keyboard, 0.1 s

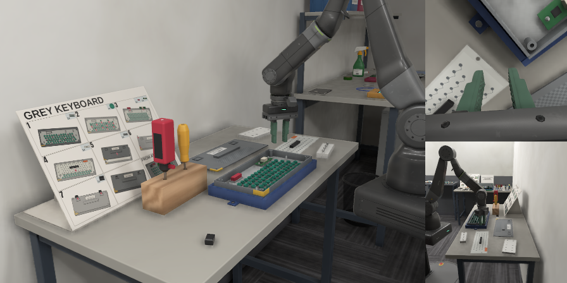R 219 380 1302, -1 100 -1, -94 -1 -33, 30. Base. Camera 448, -1 28 96, 100 2 0

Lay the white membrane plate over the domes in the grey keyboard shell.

> d10 f1 w16 e6
